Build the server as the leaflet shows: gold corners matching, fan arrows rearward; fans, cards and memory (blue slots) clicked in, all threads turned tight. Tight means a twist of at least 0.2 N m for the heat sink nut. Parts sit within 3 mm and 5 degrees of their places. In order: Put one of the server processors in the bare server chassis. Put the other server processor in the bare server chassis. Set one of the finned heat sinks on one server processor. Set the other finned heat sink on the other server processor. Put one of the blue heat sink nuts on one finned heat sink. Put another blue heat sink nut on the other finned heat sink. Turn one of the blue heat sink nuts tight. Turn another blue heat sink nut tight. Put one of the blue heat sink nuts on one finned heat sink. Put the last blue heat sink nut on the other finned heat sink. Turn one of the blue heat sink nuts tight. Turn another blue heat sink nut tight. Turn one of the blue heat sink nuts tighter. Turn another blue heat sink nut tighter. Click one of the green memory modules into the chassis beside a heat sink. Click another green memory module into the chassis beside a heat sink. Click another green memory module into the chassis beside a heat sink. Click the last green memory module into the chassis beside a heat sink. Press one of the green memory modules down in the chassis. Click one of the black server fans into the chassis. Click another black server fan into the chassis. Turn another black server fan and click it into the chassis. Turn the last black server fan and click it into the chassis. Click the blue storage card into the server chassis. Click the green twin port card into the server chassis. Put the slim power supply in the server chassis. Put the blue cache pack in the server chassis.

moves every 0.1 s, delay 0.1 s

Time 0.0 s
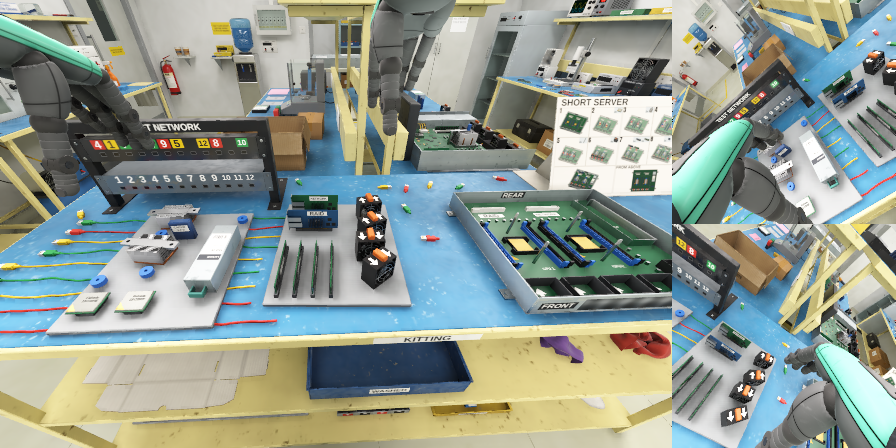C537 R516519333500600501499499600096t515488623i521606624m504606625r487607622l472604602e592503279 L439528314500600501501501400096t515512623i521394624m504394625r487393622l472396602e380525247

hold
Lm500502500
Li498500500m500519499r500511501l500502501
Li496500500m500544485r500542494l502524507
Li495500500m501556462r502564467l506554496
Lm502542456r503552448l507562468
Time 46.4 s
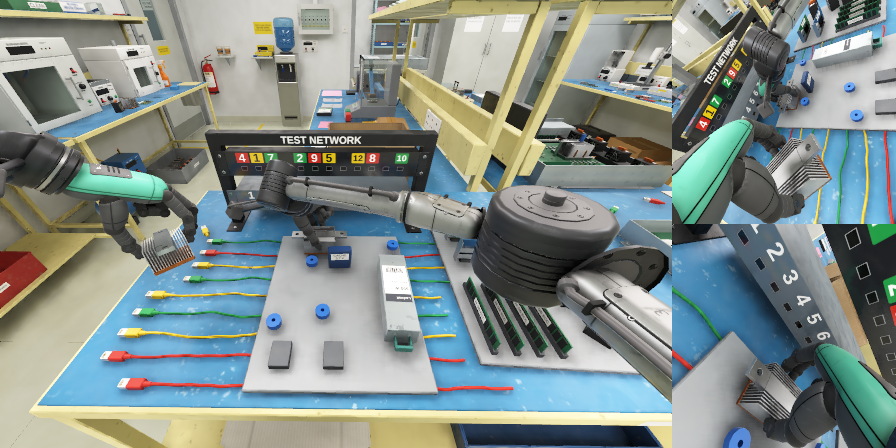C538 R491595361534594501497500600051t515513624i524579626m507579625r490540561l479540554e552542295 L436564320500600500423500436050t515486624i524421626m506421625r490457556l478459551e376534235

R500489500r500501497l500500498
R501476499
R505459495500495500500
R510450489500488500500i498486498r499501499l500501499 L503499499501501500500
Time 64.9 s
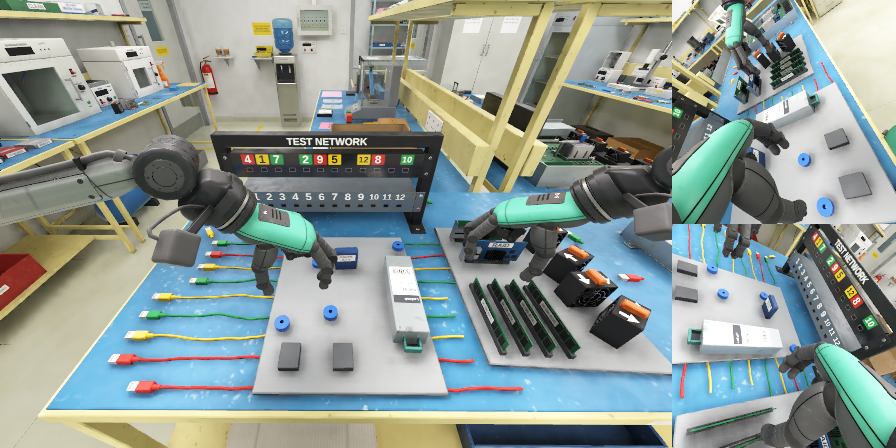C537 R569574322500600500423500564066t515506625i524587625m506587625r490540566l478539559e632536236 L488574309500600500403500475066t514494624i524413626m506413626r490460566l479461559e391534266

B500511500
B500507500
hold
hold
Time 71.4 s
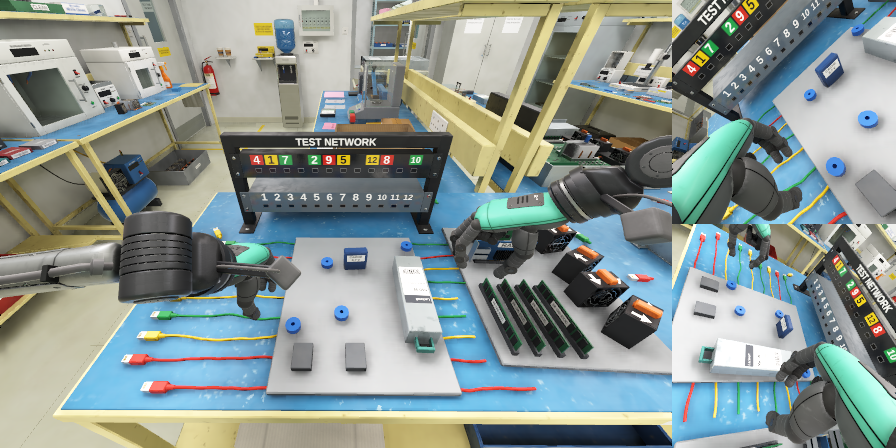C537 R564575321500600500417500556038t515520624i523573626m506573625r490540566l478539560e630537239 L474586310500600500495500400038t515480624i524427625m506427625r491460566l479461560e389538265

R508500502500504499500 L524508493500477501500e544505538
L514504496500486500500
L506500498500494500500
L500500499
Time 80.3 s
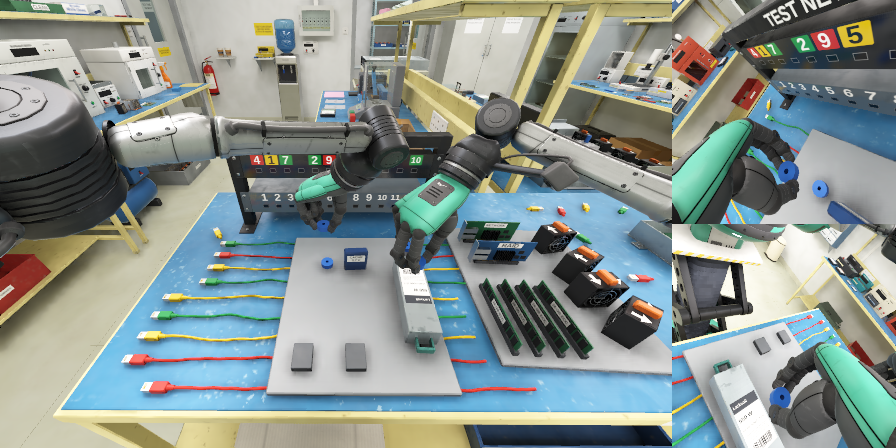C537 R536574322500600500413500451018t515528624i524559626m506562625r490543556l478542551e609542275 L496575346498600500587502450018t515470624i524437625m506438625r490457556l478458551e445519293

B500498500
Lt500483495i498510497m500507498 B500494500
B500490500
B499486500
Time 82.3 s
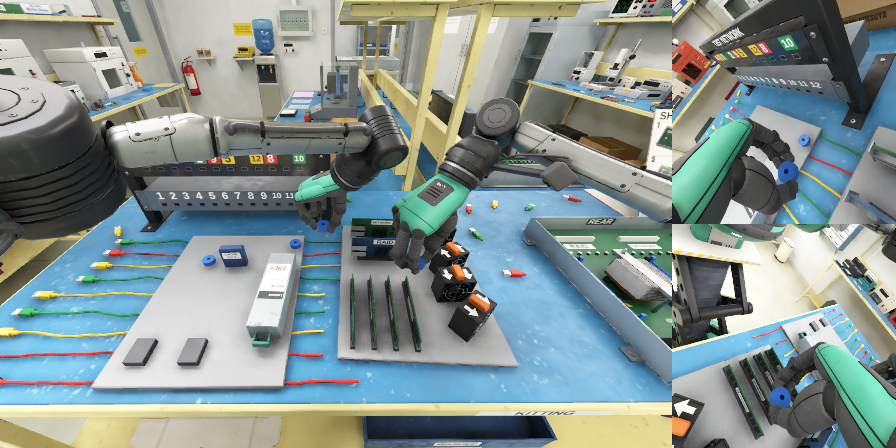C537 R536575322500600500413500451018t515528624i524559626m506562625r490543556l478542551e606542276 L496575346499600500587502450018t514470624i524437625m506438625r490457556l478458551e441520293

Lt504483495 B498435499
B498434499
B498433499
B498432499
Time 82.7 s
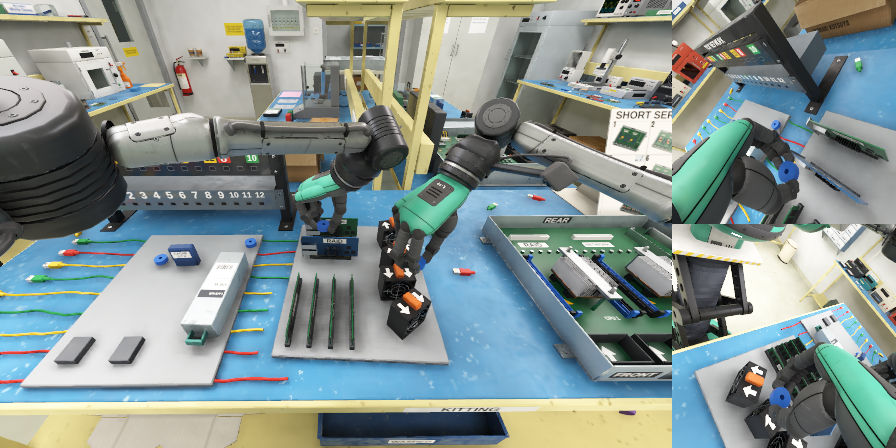C537 R536574322500600500413500451018t515528624i524559626m506562625r490543556l478542551e605542276 L496575346499600500587501450018t516471624i524437625m506438625r490457556l478458551e441520293

B497433499
B497433499
B498433499
B498433499
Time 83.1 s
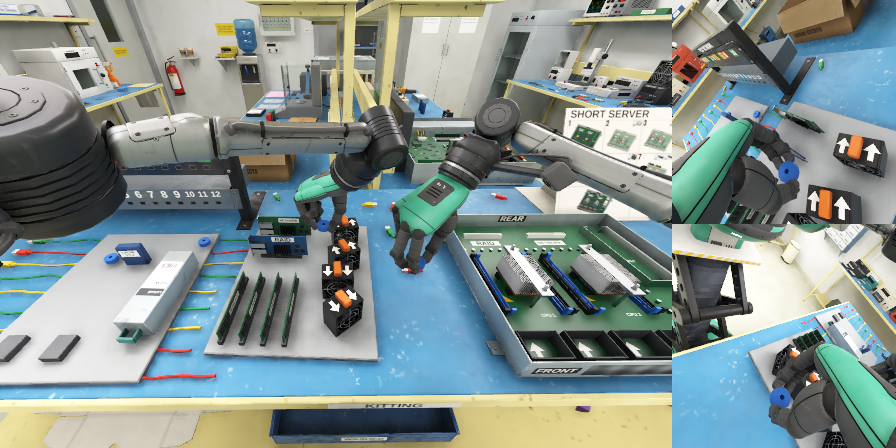C537 R536574322500600500413500451018t515528624i524559626m506562625r490543556l478542551e605542276 L496575346499600501587502450018t516471624i524437625m506438625r490457556l478458551e441520293

B498434499
Rt503521493 B498435499
Lt501482495m500507498 B498436500
B498438500
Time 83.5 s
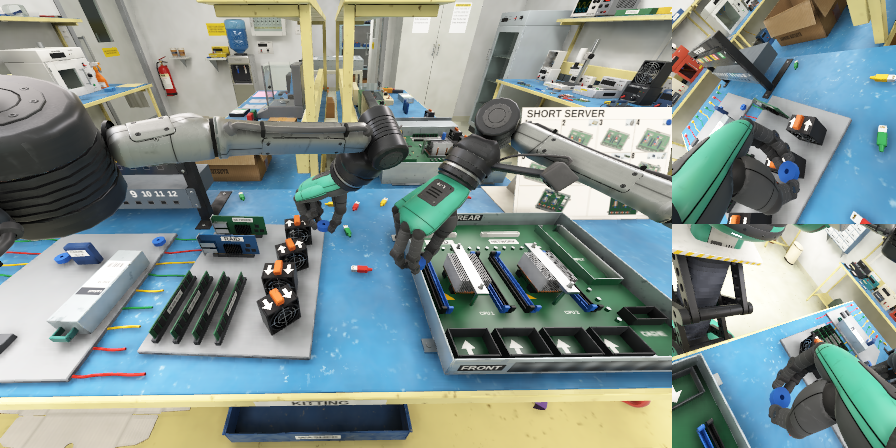C537 R536575322500600500413500451017t515529624i524559626m506562625r490543556l478542551e605542276 L496575346498600500587502450018t516471624i524437625m506438625r490457556l478458551e441520293

B498440499
B498442499
B498444499
B498447499
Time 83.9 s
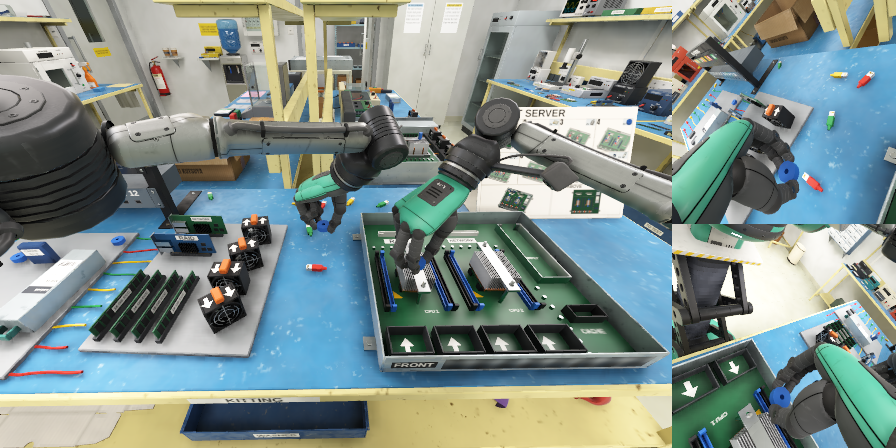C537 R536575322500600500413500451017t515529624i524559626m506562625r490543556l478542551e606542275 L496575346498600500587502450018t515470624i524437625m507438625r490457556l478458551e441520293

B498450499
B499452499
B499455500
B499459500
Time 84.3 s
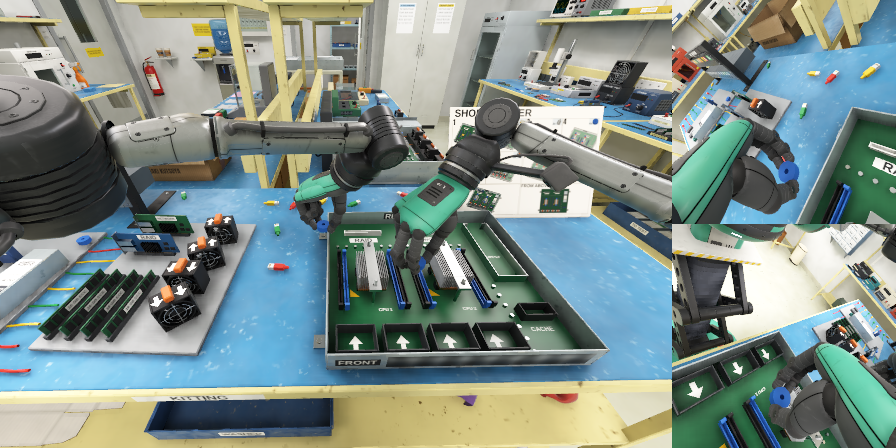C537 R536574322500600500413500451017t515529624i524559626m506562625r490543556l478542551e606542276 L496575346499600501587502450018t515470624i524437625m507438625r490457556l478458551e442520293

B498463499
B499466499
B499470500
B499474500
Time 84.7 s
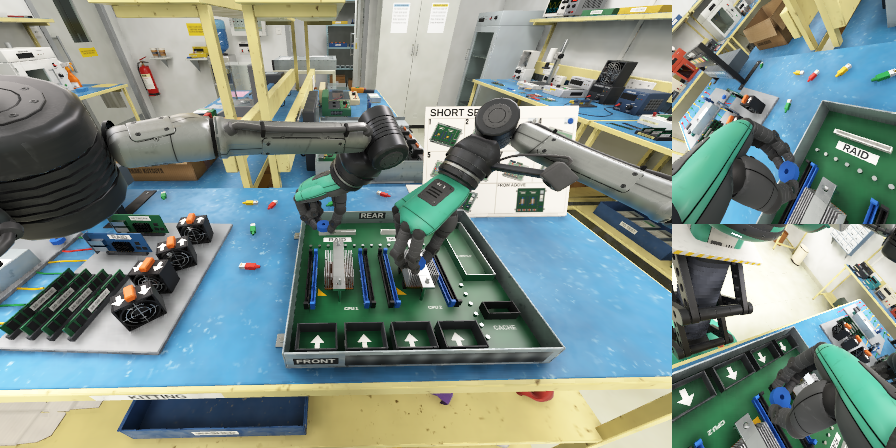C537 R536574322500600500413500451017t515529624i524559626m506562625r490543556l478542551e607542276 L496575346498600501587502450018t515470624i524437625m507438625r490457556l478458551e443520293

B499478499
B500482499
B500486500
B499490500
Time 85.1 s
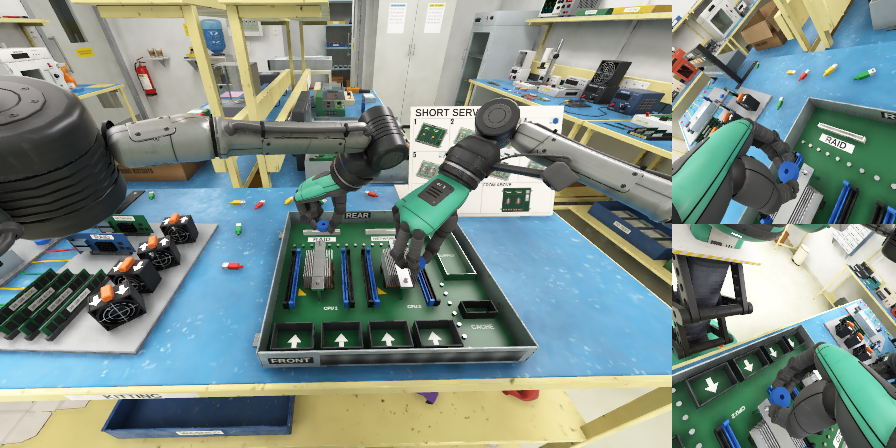C537 R535575322500600500413500451017t515529624i524559626m506562625r490543556l478542551e608542276 L496575346498600501587502450018t515470624i524437625m507438625r490457556l478458551e443520293

B499495500
hold
hold
hold
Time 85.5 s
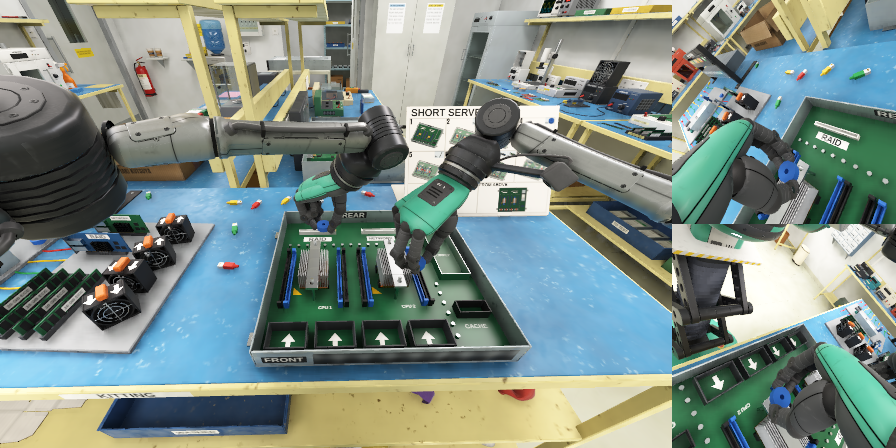C537 R536574322500600500413500451017t515529624i524559626m506562625r490543556l478542551e609542276 L496575346498600501587502450018t515470624i524437625m507438625r490457556l478458551e444520293

hold
hold
hold
hold
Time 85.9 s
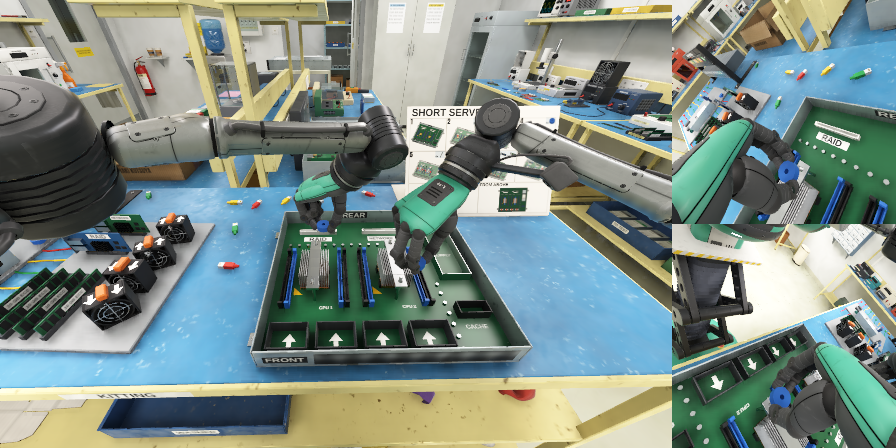C537 R536575322500600500413500451017t515529624i524559626m506562625r490543556l478542551e609542275 L496575346499600500587502450018t515470624i524437625m507438625r490457556l478458551e444520293

hold
R493509504498498499500 L495508502500499500500
R488518508497497499500 L490516505500498500500
R488521507497497499500 L488519506
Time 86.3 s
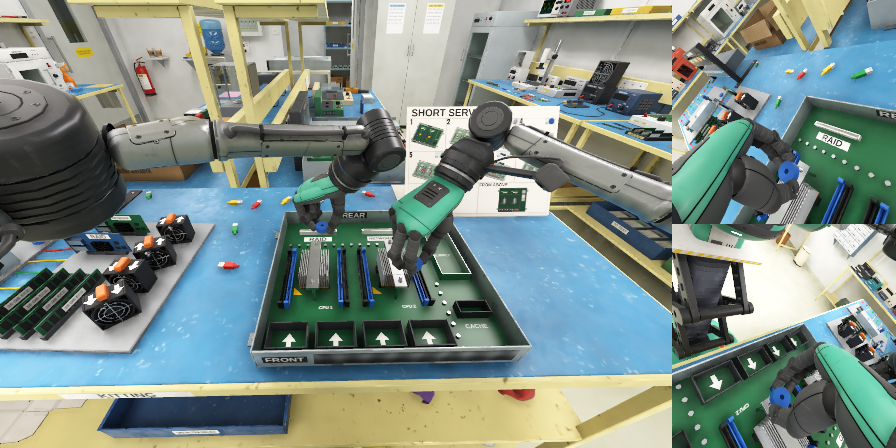C537 R534577323500600499414500449017t515529624i524559626m506562625r490543556l478542551e608543277 L495577347498600501587502451018t515470624i524437625m507438625r490457556l478458551e444520293

R492517505 L490514505500499500500
R497510501500499500500 L495507501500499500500
hold
hold
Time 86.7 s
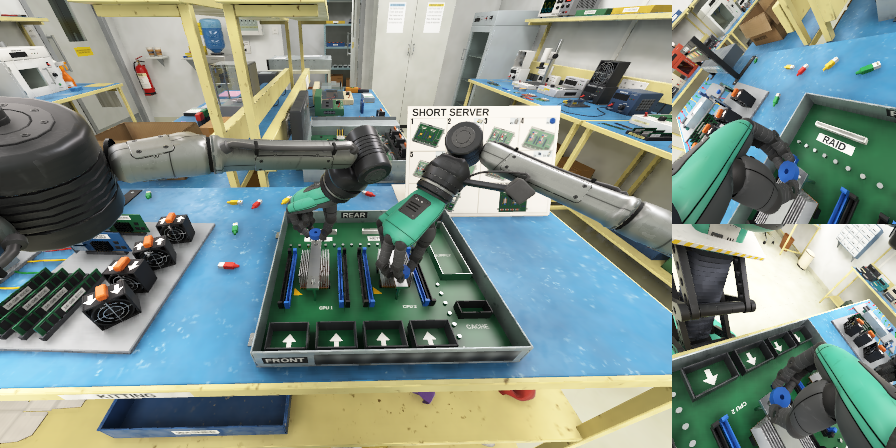C537 R531583324501600497415499447017t515529624i524559626m506562625r490543556l478542551e604546279 L492582348499600500588501452018t515470624i524437625m507438625r490457556l478458551e442523293

hold
R500502501 L500502501499498500500
R500505502 L500504501498497501500
R500508501499500501500 L500507500
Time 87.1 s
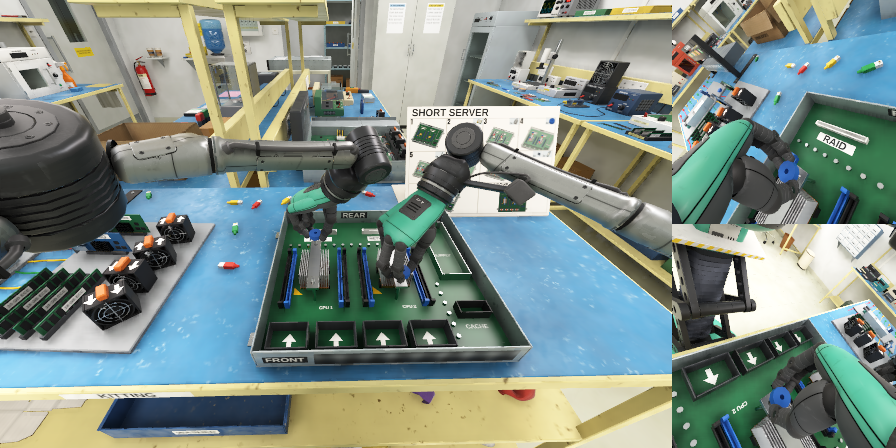C537 R531584324501600497415499447017t515529624i524559626m506562625r490543556l478542551e604546279 L492583348499600499589501454018t515470624i524437625m507438625r490457556l478458551e442523294

R500509500 L500507499500499500500
R500508500 L499506499500499500500
R500505500 L499504500
L500503500
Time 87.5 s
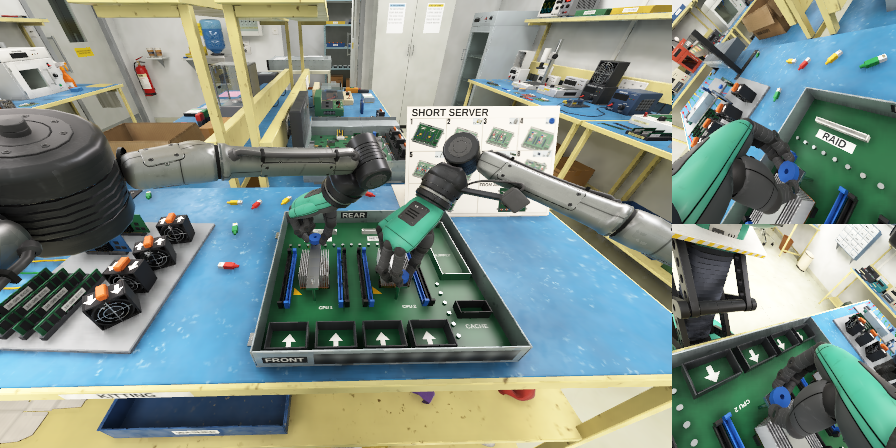C537 R531587325500600496415498447017t515529624i524559626m506562625r490543556l478542551e603547279 L492586348498600498590501456018t515470624i524437625m507437625r490457556l478458551e443525294

R500503500
Rt501520494m499492497
hold
R500503500501502500500 L500501500500502499500
R499502500503512500500 L500500499501514498500
R499501500504526500500e522496481 L500499498502528497500e471490495
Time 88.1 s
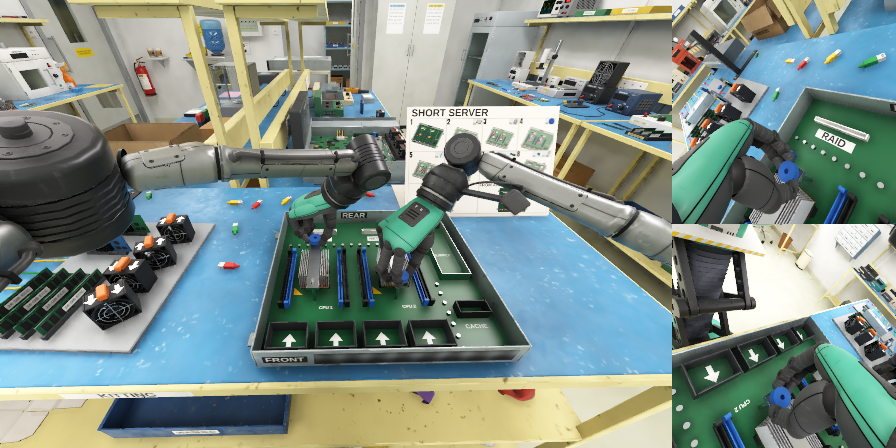C537 R531587325500600497414499449017t515528624i524559626m506562625r490543556l478542551e604548279 L492586348498600499588501453018t515470624i524437625m507437625r490457556l478458551e443526294

R498500500503542500500 L500499499501543498500
R498501501501554500500 L500499499500553499500e453492488
R498501501500557501500 L500499500500557500500
R498500502500555501500 L500499500500555500500e454500483
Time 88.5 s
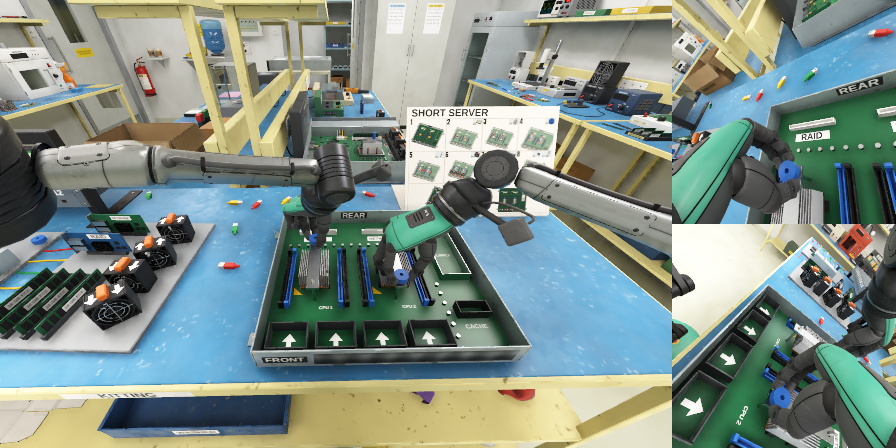C537 R531587325500600500400500509017t515528624i524559626m506562625r490543556l478542551e614546269 L492586348500600500544500410018t516470624i524436625m507437625r490457556l478458551e428522291

R499501502500553501500 L500498501500553499500
R500501502501552500500i499491497 L500498502500552499500e466506484
R500501502501550500500 L500498502500550499500e476502487
R501501502500547500500 L501498502501546499500
